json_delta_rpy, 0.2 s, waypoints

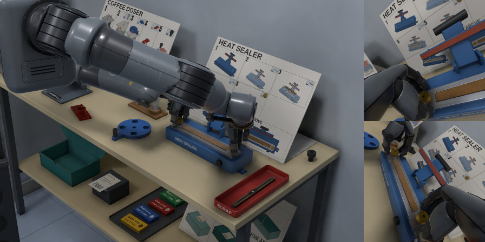R 595 -119 71, 0 -1 -100, 53 85 -1, 38, tips 17 20 124, 26 75 125, 6 73 125, -13 40 66. L 507 97 74, 2 -2 -100, -77 -64 0, 36, tips 17 -21 123, 26 -73 125, 6 -73 125, -13 -41 67. Base. Camera -171 -1378 1001, 37 79 -50, 91 -41 2

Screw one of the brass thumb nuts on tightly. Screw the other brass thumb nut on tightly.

{"right": {"position": {"x": -1.3, "y": 1.8, "z": 1.4}, "rotation": {"roll": 0.1, "pitch": 0.4, "yaw": 13.2}, "grip": 0.38, "thumb": {"thumb_x": 0.1, "thumb_y": 0.1, "thumb_z": 0.0}, "index": {"index_x": -0.4, "index_y": -3.6, "index_z": -0.5}, "middle": {"middle_x": 0.0, "middle_y": 0.1, "middle_z": 0.0}, "ring": {"ring_x": -0.2, "ring_y": 0.4, "ring_z": -0.2}}, "left": {"position": {"x": -1.5, "y": 0.7, "z": -0.4}, "rotation": {"roll": 0.3, "pitch": 0.4, "yaw": 13.3}, "grip": 0.38, "thumb": {"thumb_x": -0.1, "thumb_y": -0.1, "thumb_z": 0.0}, "index": {"index_x": -0.2, "index_y": 0.0, "index_z": 0.0}, "middle": {"middle_x": 0.0, "middle_y": -0.2, "middle_z": 0.1}, "ring": {"ring_x": 0.0, "ring_y": 0.0, "ring_z": 0.1}}}
